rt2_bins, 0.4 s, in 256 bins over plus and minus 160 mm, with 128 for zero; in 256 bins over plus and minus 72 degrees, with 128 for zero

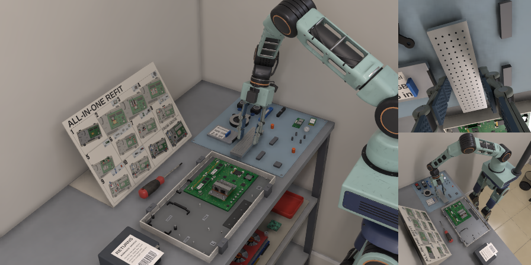R 520 -133 39, 0 34 -94, -100 -3 -1, 45. Base. Camera -136 1072 1077, 47 -65 -60, -83 -56 -3

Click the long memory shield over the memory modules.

0 131 174 158 128 128 127 194 128 128 128
